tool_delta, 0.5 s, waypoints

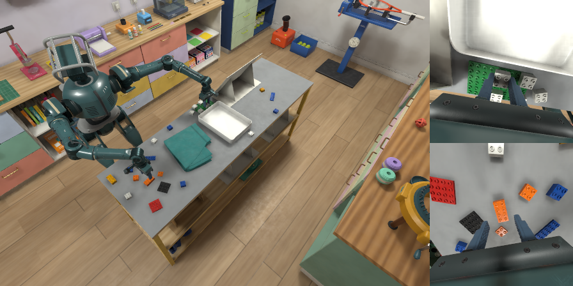R -391 1228 699, 1 100 1, -80 0 60, 54. L -53 1269 1336, -1 100 0, -69 -1 -73, 30. Base. Camera 2114, 1 80 60, 100 -1 0

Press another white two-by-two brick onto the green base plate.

R500500500 L500500511500500500492
